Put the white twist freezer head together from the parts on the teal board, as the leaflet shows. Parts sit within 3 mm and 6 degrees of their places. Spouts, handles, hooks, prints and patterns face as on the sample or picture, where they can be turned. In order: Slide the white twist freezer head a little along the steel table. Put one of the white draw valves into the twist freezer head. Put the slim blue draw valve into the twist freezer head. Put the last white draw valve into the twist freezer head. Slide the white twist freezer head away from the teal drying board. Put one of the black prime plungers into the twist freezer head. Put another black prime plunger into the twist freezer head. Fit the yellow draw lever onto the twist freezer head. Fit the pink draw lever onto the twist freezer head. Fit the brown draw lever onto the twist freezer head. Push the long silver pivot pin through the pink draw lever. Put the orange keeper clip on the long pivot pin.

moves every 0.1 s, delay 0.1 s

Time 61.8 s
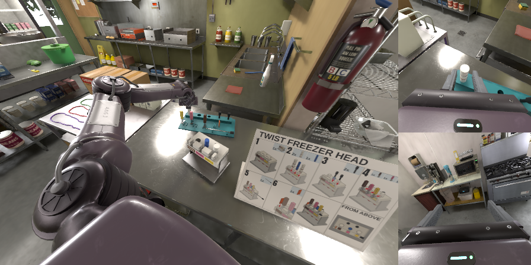C544 R637539134595526483477524406110e571483206 L483619445495562579600500506036e435548340 E540544

L500498498
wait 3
L499504503500500500506
L499509509
L499513513
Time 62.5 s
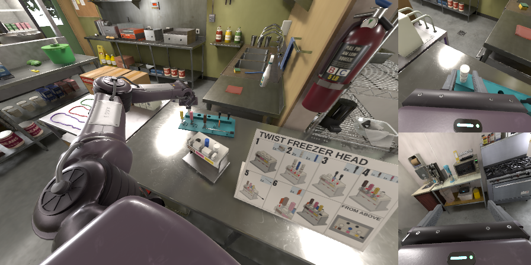C544 R637539134595526483477524406110e571483206 L483621447495562579600500506036e438549341 E540544

L500514514500501500500
L499512511
L499508508
hold
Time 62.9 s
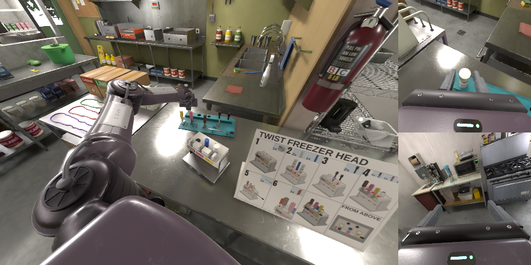C544 R637539134595526483477524406110e570483206 L482626452496562578600500505042e442551342 E540544

hold
L500498498
hold
L500499499500500500460
L500499499500500500460
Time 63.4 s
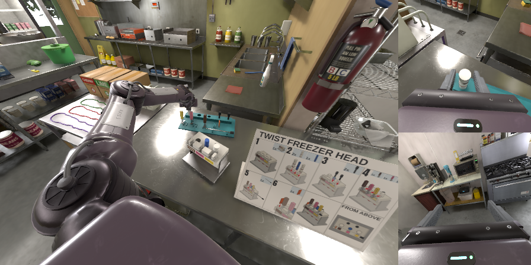C544 R637539134595526483477524406110e571483206 L482626453496562579600500506042e444552342 E540544

L500499499500500500460
L500499499500500500460
hold
hold
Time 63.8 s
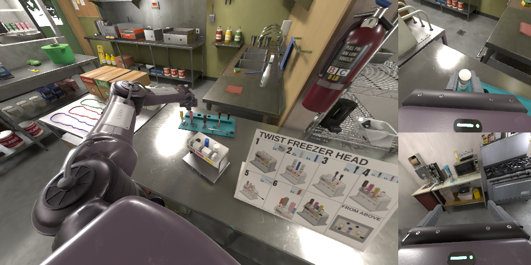C544 R637539134595526483477524406110e571483206 L482627453496562578600500505025e444552342 E540544

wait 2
L499492498
L499485498
L500477499
L500473497
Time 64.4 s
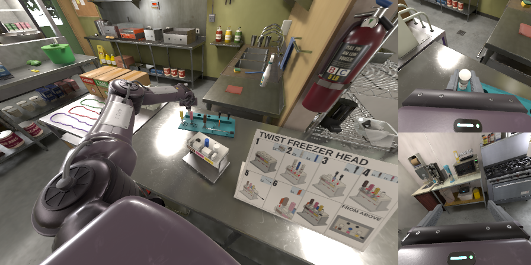C544 R637539134595526483477524406110e571483206 L482624453496562578600500505025e443551342 E540544

L501469492500502500500
L503469487500504500500
L504465481500506500500
L505461475500508500500e472489488
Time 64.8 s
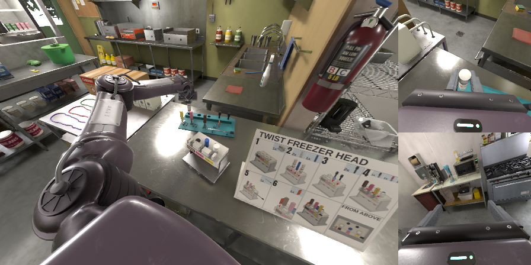C544 R637539134595526483477524406110e570483206 L483610449499562578600500501025e434545339 E540544

L505458471500510499500e469490485
L507458468500511499500
L508462463500513500500
L509468459500514500500
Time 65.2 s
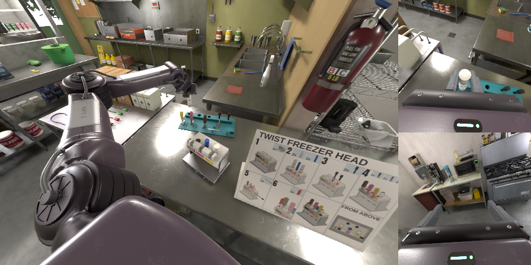C544 R637540134595526483477524406110e571483206 L486595439510562578599499488025e423543334 E540544

L510476454500515500500
L511484450500517500500
L511492447500517500500
L512497445500517500500
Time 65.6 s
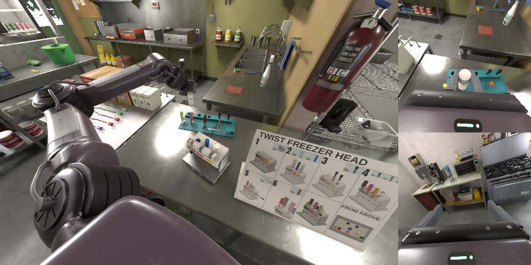C544 R637540134595526483477524406110e571483206 L490584417529562573593500463025e407551322 E540544

L512500445499518500500
L512500445499518500500
L511500445500518500500e487522479
L511500444500518500500e488524479
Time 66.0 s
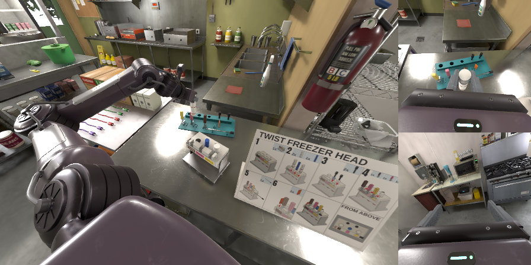C544 R637540134595526483477524406110e571483206 L495584396545562565582500443025e401557315 E540544

L511499445499517500500e491520482
L510497448499516500500
L508494455499515500500
L507495462499513500500
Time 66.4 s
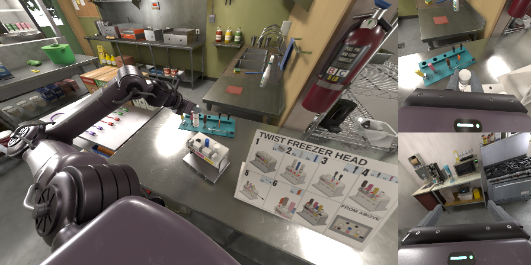C544 R637540134595526483477524406110e571483206 L499583374559562552566500425025e396567307 E540544

L505503473500509500500
L503512484500505500500
L501515492
L499512497e499507494
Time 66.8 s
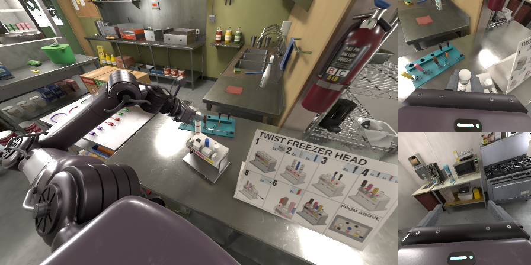C544 R637540134595526483477524406110e571483207 L501585362566562543555500416025e395570302 E540544

L499506499
hold
hold
hold
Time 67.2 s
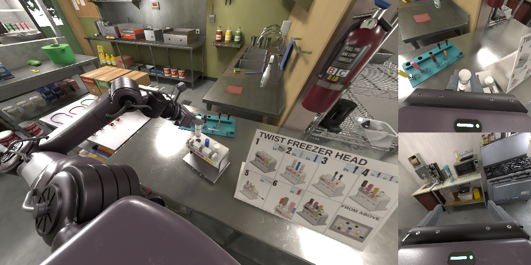C544 R637540134595526483477524406110e571483206 L501588361566562542554500416025e394572301 E540544

L499505499
L499511499
L499514500
L499514500
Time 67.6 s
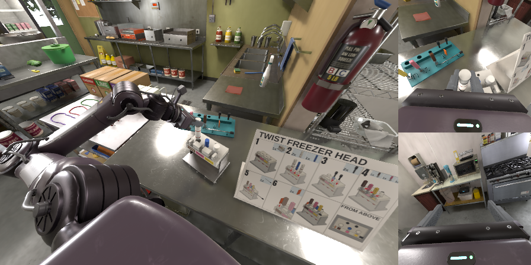C544 R637540134595526483477524406110e571483206 L501592362566562542554500416025e394572299 E540544

L499512499
L500508499
L500507498
L499508499
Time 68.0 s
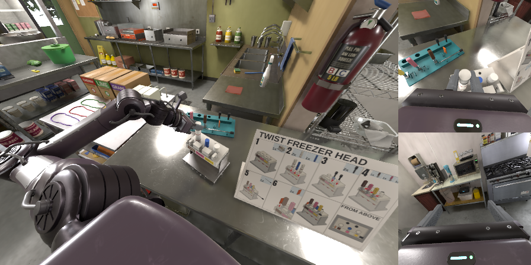C544 R637540134595526483477524406110e571483207 L501596362566562542554500416025e393573297 E540544

L499510499e499505496
L499511500e500505497
L499514500
L499517500
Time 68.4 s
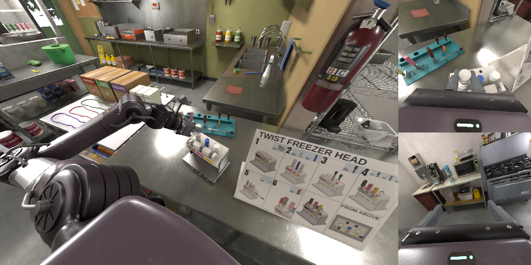C544 R637540134595526483477524406110e571483207 L501600362566562542554500416025e393574296 E540544

L499519500
L499519500
L499519499e499504495
L499519500e500505496
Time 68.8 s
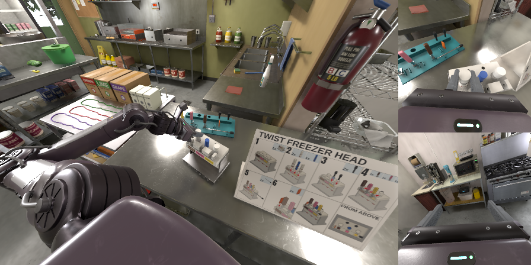C544 R637540134595526483477524406110e571483207 L501608362566562542554500416025e392574294 E540544

L499519500e498501496
L499519500e497495498
L499517500e498492501
L498518499e498492501
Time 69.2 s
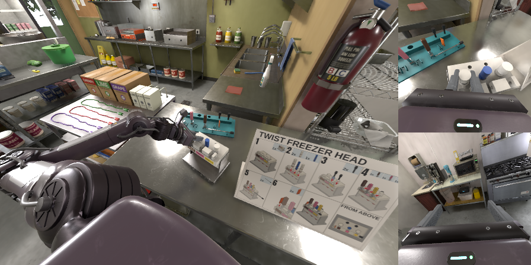C544 R637540134595526483477524406110e571483207 L502614362567561543554500416025e392574293 E540544

L498519500
L499519500
L499515501
L499510501
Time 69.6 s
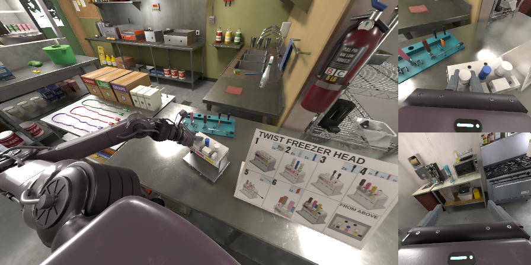C544 R637540134595526483477524406110e571483208 L502614363567560544554501416025e391573294 E540544

L499506500
L499502500
hold
L499501499
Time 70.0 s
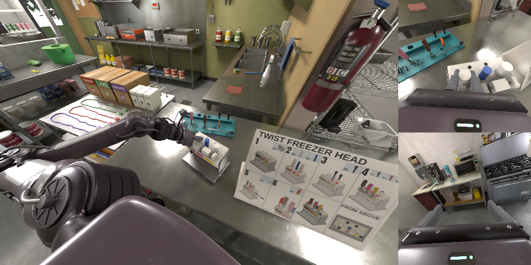C544 R637540134595526483477524406110e571483207 L501613362567561543554500416025e391572293 E540544

hold
hold
L499501499500501501512
hold
hold
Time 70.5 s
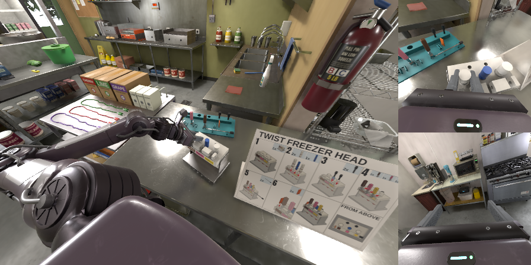C544 R637540134595526483477524406110e571483207 L501613362567561542553500415025e391572293 E540544

hold
hold
hold
L497497497
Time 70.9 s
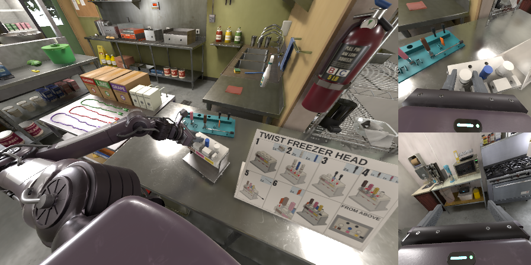C544 R637540134595526483477524406110e571483207 L501614362566562542553500415037e391572293 E540544

L494493495
L490488493
L486483491e497508482
L490484497500498500500
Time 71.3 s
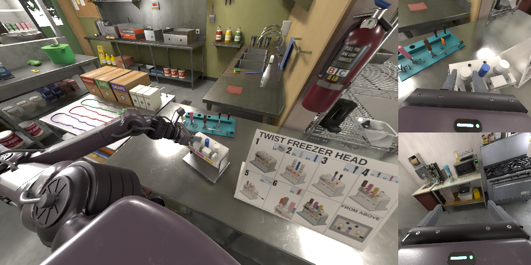C544 R637540134595526483477524406110e571483206 L497609359566562542553500415037e390574287 E540544

L500491512499496500500
L511498527499495501500
L518503538499493502500
L521508549499491502500
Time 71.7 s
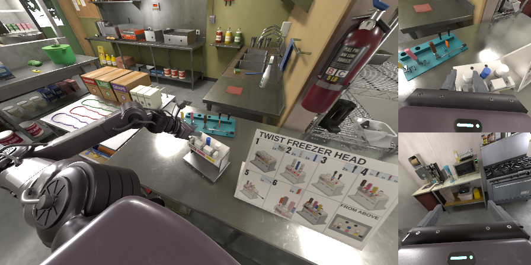C544 R637540134595526483477524406110e572483208 L500606366564562545558499418038e392571295 E540544

L522516556498490503500
L519523560498489504500
L518527558497489505500
L519528554497490506500
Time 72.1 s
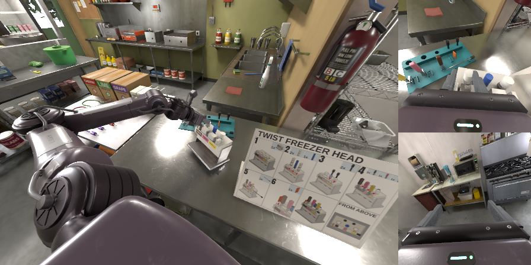C544 R637541135595526483477524406110e571483210 L511604388559562551567497426038e401558318 E540544

L520530553497490507500
L521533553497489507500e551481538
L521536554497489508500
L520538554496490508500
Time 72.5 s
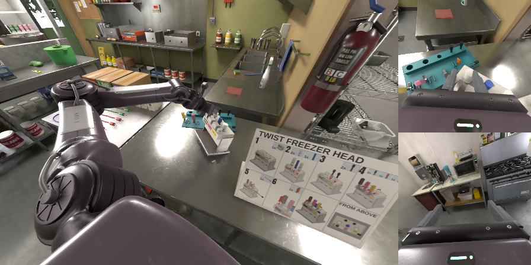C543 R638541135595526483477525406110e572483211 L522604408552564557576496435037e419547335 E540544

L518541555496490508500
L515545552496490508500
L512551546496491509500
L507559538496493510500
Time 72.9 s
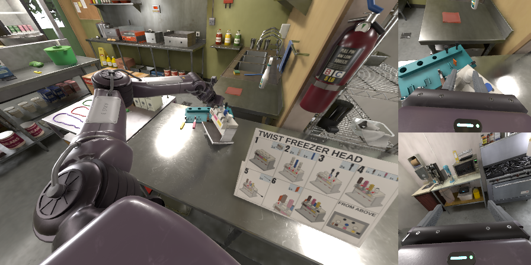C543 R638541136595526483477525406110e572484213 L532605428546565561583494444037e440544346 E540544

R501498510 L501506505499501500500
L500505507499500500500
L504505508
hold
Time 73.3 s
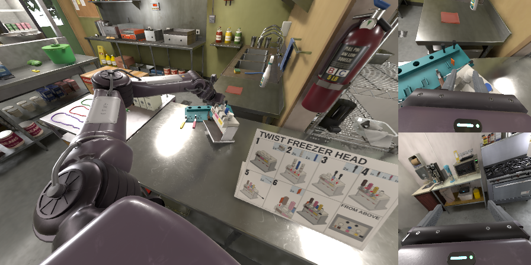C544 R637539135595526483477524406110e572483208 L533604425549565559581491443037e439544341 E540544

hold
L498505503
L498504503
L499504502
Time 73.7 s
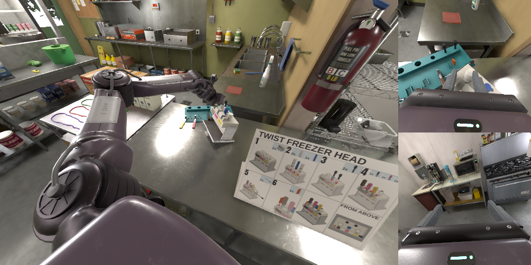C544 R637540134595526483477524406110e571483207 L531604425547565559582492444037e439543342 E540544

L499503502501499501500
L499502502
L500502501
L500501501
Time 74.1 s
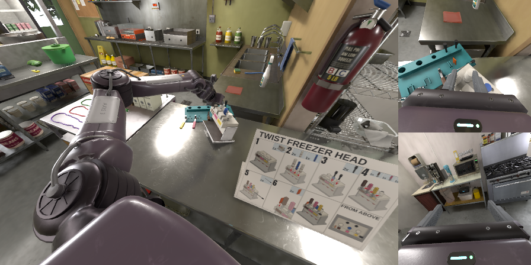C544 R637540134595526483477524406110e571483207 L531604425546566560582493444037e438543341 E540544

L500501500
R500500499 L500500500
L500500500
hold
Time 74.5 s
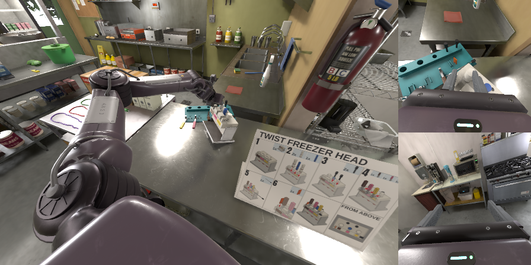C544 R637540134595526483477524406110e571483207 L530604424546566560583493444036e438543340 E540544

hold
hold
L502500500501500499500
L500500500501500498500
L499501499501500497500
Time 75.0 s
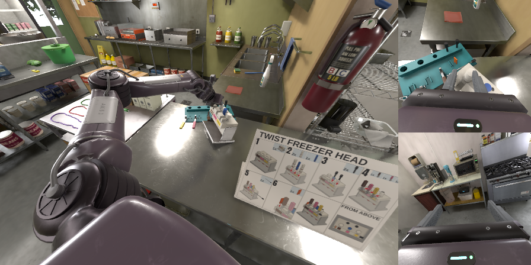C544 R637540134595526483477524406110e571483206 L529605424546566560583493444036e436544340 E540544

L499501499502500497500
L499501499502500497500
L499501499501500497500
L501501500
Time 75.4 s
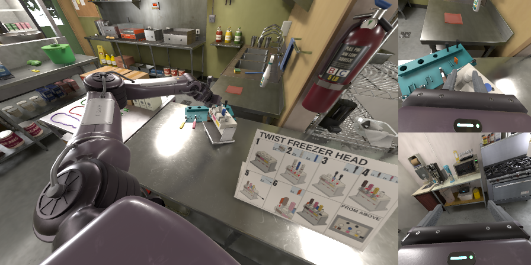C544 R637540134595526483477524406110e571483206 L527605423548563561582491444036e433545339 E540544

hold
L503500501501500499500
hold
hold
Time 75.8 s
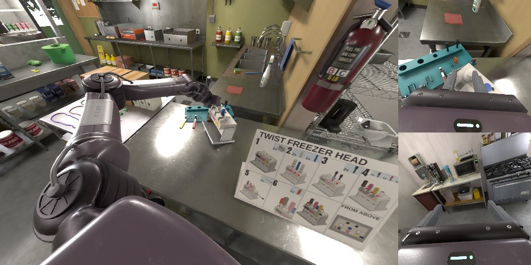C544 R637540134595526483477524406110e571483207 L527605423549563561582490444036e433545339 E540544

L502500500501500498500
L500501500501500497500
L498502499502500496500
L497502499502500496500
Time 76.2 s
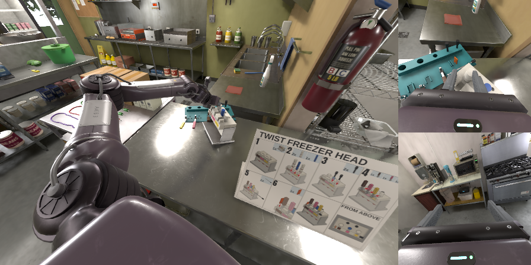C544 R637540134595526483477524406110e571483207 L526606423551560561582488444036e430546338 E540544

L496503498502500496500
L497503499502500495500
L497502498502500495500
L493502497501499496500
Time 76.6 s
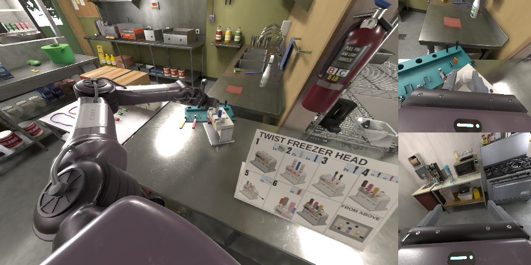C544 R637540134595526483477524406110e571483206 L524607422554556562581485443037e427548336 E540544

L492502496501500496500
L492503496501500497500
L494503497501500497500
L496500498
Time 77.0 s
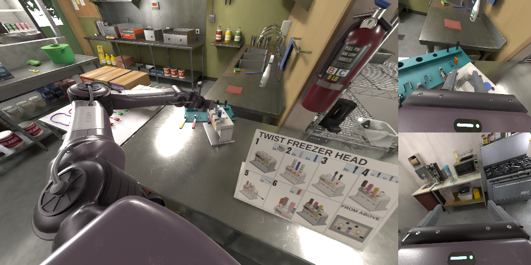C544 R637540134595526483477524406110e571483206 L521608421557552563580481444037e423550334 E540544

L495496498
L494491497
L493491494500502501500
L494492492499505504500
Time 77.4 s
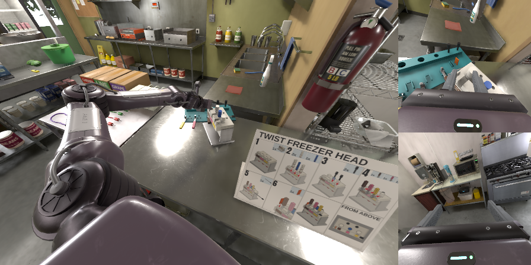C544 R637540134595526483477524406110e571483206 L519606421558552563580480443037e420550333 E540544

L497495492498508506500
L500497491498510508500
L501499489498512510500
L501498488497513511500
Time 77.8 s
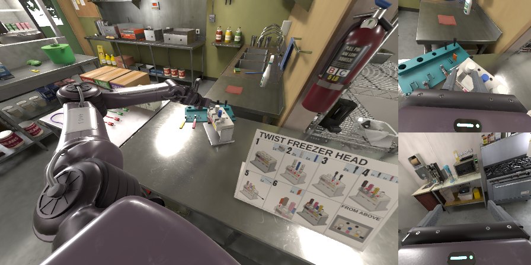C544 R637540134595526483477524406110e571483206 L518605417560559554573487433037e419549332 E540544

L500499488497514511500
L500498487497514511500
L499499487497514511500e513487506
L500498487497514511500
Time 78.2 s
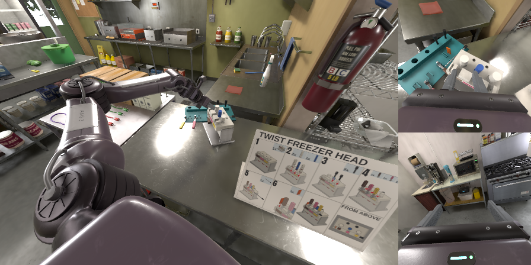C544 R637540134595526483477524406110e571483206 L518604412559571539559495420037e422546333 E540544

L499498488497514512500
L499499487496513512500
L499498488497512510500
L499498490498511509500
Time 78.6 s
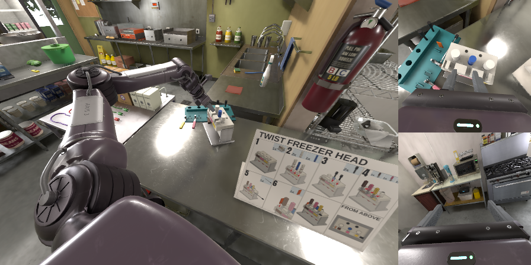C544 R637540134595526483477524406110e571483206 L518604407552582523542499409037e428541336 E540544

L498498492498509508500
L499499493498507506500
L499499494499505504500
L499499496499504503500
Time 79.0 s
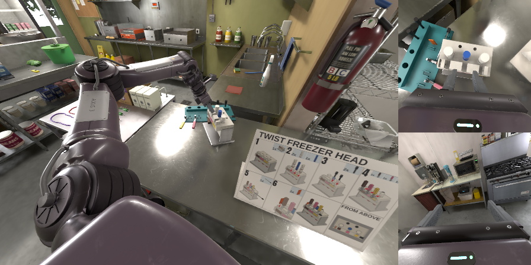C544 R637540134595526483477524406110e571483206 L517604404546588515530500405037e434537338 E540544

hold
hold
L499499498
hold
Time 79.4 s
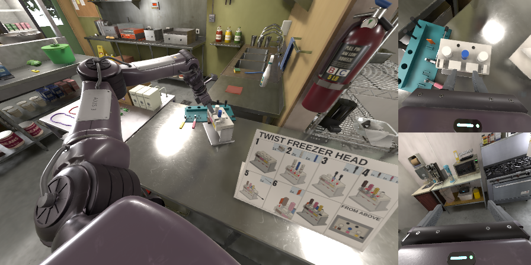C544 R637540134595526483477524406110e571483206 L517604404544589513528500404037e436536338 E540544

L500499499500500500540
L500499499500500500540
L500499499500500500540
L499499499500500500540
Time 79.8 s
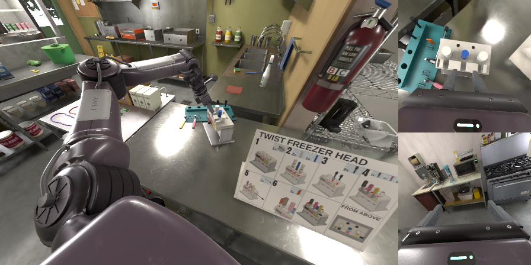C544 R637540134595526483477524406110e571483206 L517604404544589513528500404038e436536338 E540544

L499499499500500500540
L500499498501500500534
L500499498
L500499499500500500500
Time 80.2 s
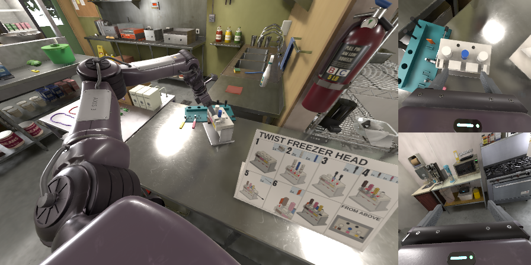C544 R637540134595526483477524406110e571483206 L517604403544589513528501404082e436536338 E540544

L499499499
hold
L500500499
L502503500500501500500
L505507502500502500500
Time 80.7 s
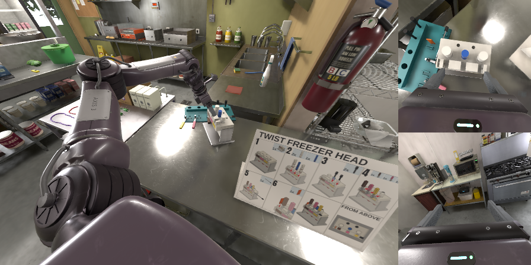C544 R637540134595526483477524406110e571483206 L517604404544589513528500404093e436536338 E540544

L507511503500503500500
L508513503500503500500
L507512502500502500500
L506511501500501500500
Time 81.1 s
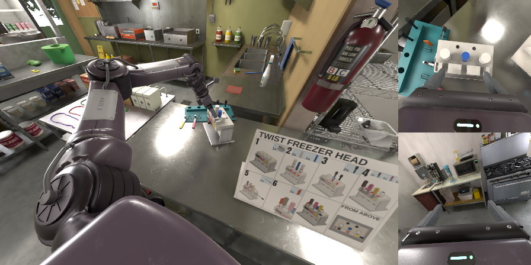C544 R637540134595526483477524406110e571483206 L520609405544589511524500403093e440537340 E540544

L505510500
L505510500
L504509500
L503507500
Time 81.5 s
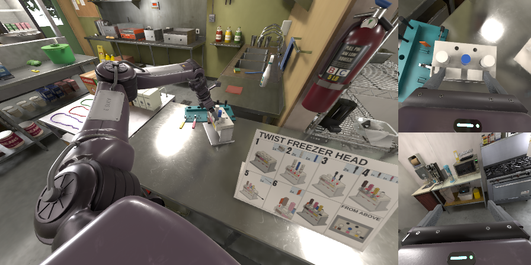C544 R637540134595526483477524406110e571483206 L523615406544589510523500403093e444539341 E540544

L502503499
hold
hold
hold
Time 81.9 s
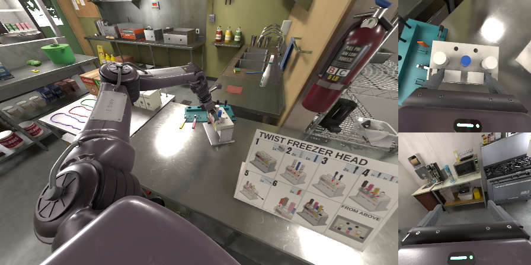C544 R637540134595526483477524406110e571483206 L524616406544589510523500403093e444539341 E540544

L499499499500500500460
L500499499500500500460
L500499499500500500460
hold
L499499498500500500490
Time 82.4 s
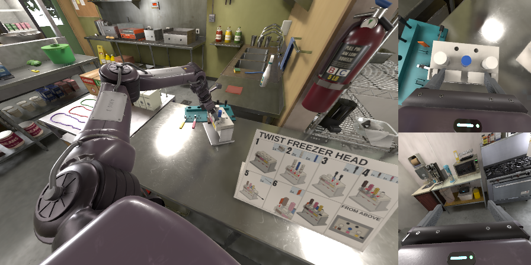C544 R637540134595526483477524406110e571483205 L524616406544589510523500403088e444539341 E540544

L499499498500500500490
L499499498500500500490
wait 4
L500499496
L501499493
L502499488
L503499483
